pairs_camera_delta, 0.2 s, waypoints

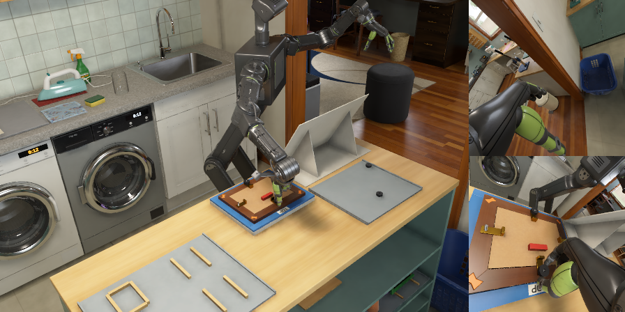R 159 159 1690, 6 86 50, -10 -50 86, 14, tips 15 27 124, 15 66 125, 7 44 63, -10 41 57, -22 42 51. L 703 -521 2259, 5 86 50, -94 -13 32, 96, tips 15 12 123, 21 -106 124, 4 -106 125, -13 -107 122, -28 -104 102. Base. Camera 1061, -6 -86 -50

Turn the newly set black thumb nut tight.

R: position x=-1 y=+1 z=+0 rotation rx=-0.2 ry=-2.1 rz=-1.0 grip=-1 thumb thumb_x=+0 thumb_y=+0 thumb_z=+0 index index_x=+0 index_y=-1 index_z=+1 middle middle_x=+0 middle_y=+0 middle_z=+0 ring ring_x=-1 ring_y=+1 ring_z=+0 little little_x=+1 little_y=-1 little_z=+0 | L: position x=+0 y=+0 z=+0 | base forward=+0 left=+0 turn_left=+0.0
